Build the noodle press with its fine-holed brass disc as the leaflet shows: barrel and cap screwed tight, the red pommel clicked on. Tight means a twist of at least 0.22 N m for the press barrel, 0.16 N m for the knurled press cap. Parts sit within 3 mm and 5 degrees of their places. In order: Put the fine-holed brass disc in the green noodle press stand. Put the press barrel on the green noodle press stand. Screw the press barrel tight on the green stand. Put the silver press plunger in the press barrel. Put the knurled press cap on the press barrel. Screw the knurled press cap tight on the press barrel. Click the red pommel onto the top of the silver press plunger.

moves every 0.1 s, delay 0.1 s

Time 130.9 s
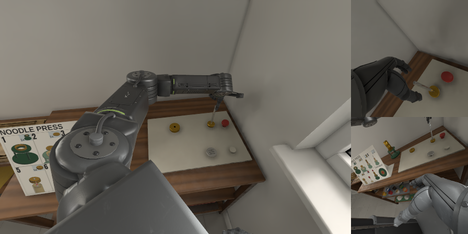C547 R532622249411542484502539592080t513490603i518589604m503589605r489590602l476588586e578607160 L550625389500600500482500402060t513497605i520426606m505424605r492466556l482467550e471572348 E550547

L499511499t500495500i500502500m500502500
Lt501483498i499507499m500507499r500500498l501500499
Lt500498500i500502500m500503500r500501500l501500500
L500500499t500493499i500506499m500505499r500500499
Lt499505500i501499500m500500501r500500501
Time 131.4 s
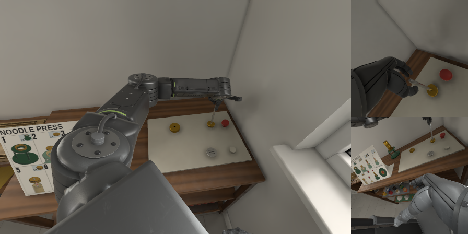C547 R532622249411542484502539592080t513490603i518589604m503589605r489590602l476588586e578607160 L550630389500600499482499402032t513481604i519437605m505436605r492467555l482467549e472574347 E550547

hold
Lt500499501i500501501m500502501
Li500504501m500505500
Lt500495500i500505500m500506499
Lt500495500i500507500m500506500
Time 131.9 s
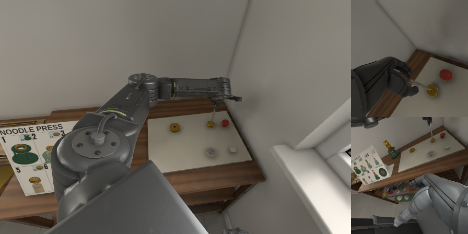C547 R532622249411542484502539592080t513490603i518589604m503589605r489590602l476588586e578607160 L550630389500600499482499402028t513481605i520440606m505440606r492466556l483467550e472574347 E550547

Lt500495500i500507500m500505500
Lt500496500i500506500m500505500
Lt500496500i500507500m500506500
Lt500495500i500507500m500505500
Lt500495500i500507500m500505500
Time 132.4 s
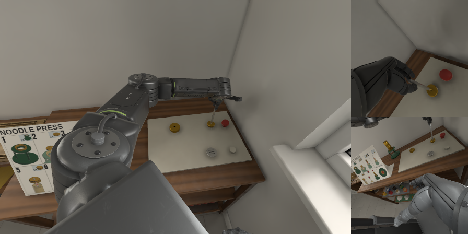C547 R532622249411542484502539592080t513490603i518589604m503589605r489590602l476588586e578607160 L550630389500600499482499402013t513475605i520450606m505449605r492466556l483467550e472574347 E550547

Lt500495500i500507500m500506500
Lt500494500i500505499m500505500
Lt500499499m500506499
Lt500495498i499503499m500502499
Lt501490496i498504498m499503497r500500498l500500499
Lt501487496i498505498m499504497l500500498
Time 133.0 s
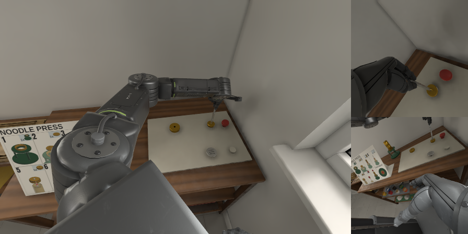C547 R532622249411542484502539592080t513490603i518589604m503589605r489590602l476588586e578607160 L550630389500600499482499402003t513472605i520457606m506454606r492466556l483467550e472574347 E550547

Lr500500497
Lt501490497l500500498
Lr500500498l501500498
Lr500500498
Lr500500498l500500498
hold
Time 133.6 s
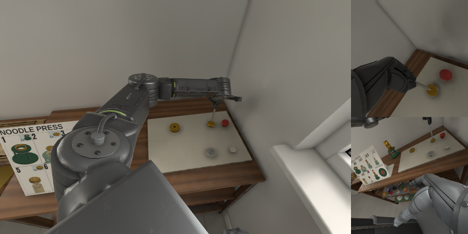C547 R532622249411542484502539592080t513490603i518589604m503589605r489590602l476588586e578607160 L550630389500600499482499402001t513469604i520458605m505454605r492467551l483467546e472574347 E550547

L499497499r500500498l500500498
L499494499
L499488499
L499481499t500491497i499504499m500506497r500499498l500499499
L495475499
L489468499
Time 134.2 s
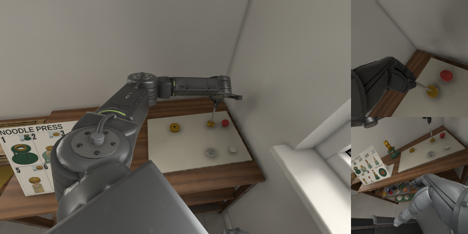C547 R532622248411542484502539592080t513490603i518589604m503589605r489590602l476588586e578607159 L550628389500600499482499402001t513469604i520458605m505453605r492466549l482466544e471573347 E550547

L480465500e482480505
L471463502r499499499l500499499e471474504
L460463503e462474502
L450464504e455476499
L443467505
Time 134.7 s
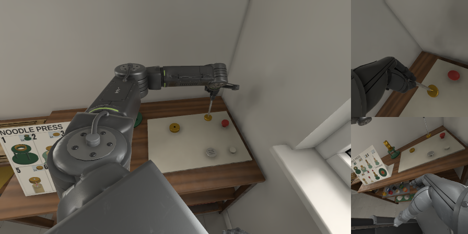C547 R532622248411542484502539592080t513490603i518589604m503589605r489590602l476588586e578607159 L541615390500600500482500402001t513469604i520458606m505453605r491465547l482465542e462565349 E550547

L438470505
L436472505
L435474505
L435474505
L435474506
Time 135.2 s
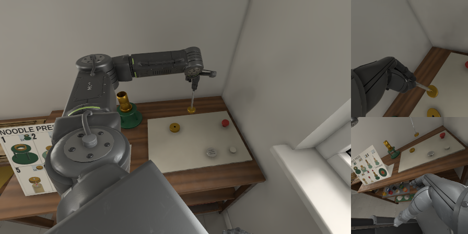C547 R532621249411542484502539592080t513490603i518589604m503589605r489590602l476588586e578607159 L520604392500600500482500402001t513469604i520458606m505453605r491465547l482465542e440557345 E550547

L435475506
L435475505
L436475505
L435474505501499500500
L436474505
